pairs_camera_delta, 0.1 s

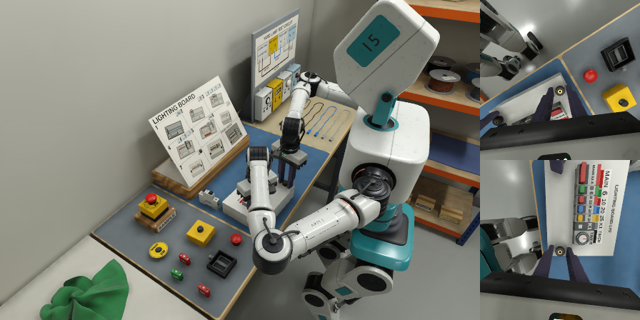R 177 86 1208, 2 76 65, -70 -45 55, 33. L 58 186 1090, 2 76 65, -83 37 -42, 33. Base. Camera 926, -2 -76 -65

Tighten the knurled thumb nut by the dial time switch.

R: position x=+0 y=+0 z=+0 rotation rx=-0.5 ry=-21.0 rz=-17.8 | L: position x=+0 y=+0 z=+0 rotation rx=-0.5 ry=-20.6 rz=-17.4 | base forward=+0 left=+0 turn_left=+0.0
